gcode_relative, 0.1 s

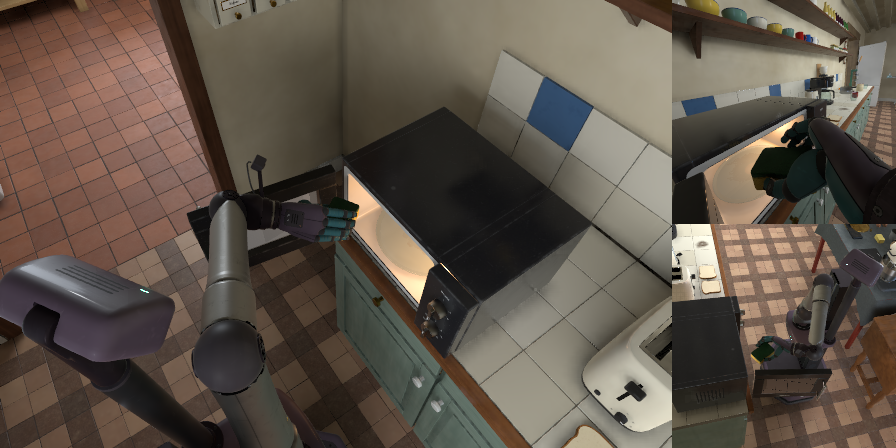R 417 330 248, 78 4 -62, 33 -88 35, 58, tips 20 11 125, 21 87 126, 4 83 125, -13 83 122, -28 90 109. Camera 85 -180 1042, 32 50 -81, 83 -56 -2

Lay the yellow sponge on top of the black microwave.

G91 G1 X7.9 Y2.5 Z20.5 A0.0 B0.1 C-0.7 S55.2
